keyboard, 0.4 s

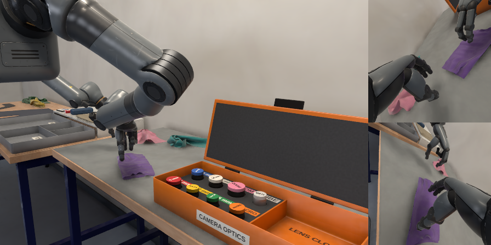R -213 325 1008, 1 100 3, 2 -3 100, 88, tips 17 -6 124, 28 99 125, 6 99 124, -13 41 67. L -275 313 1231, 14 99 0, -99 14 4, 50, tips 17 -14 124, 27 -80 124, 6 -80 125, -13 -40 67. Camera 397, 0 21 98, 100 0 0

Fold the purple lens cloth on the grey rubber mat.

R> a16 f14 w14 k1 q14 L> a13 r6 w20 e1 l1
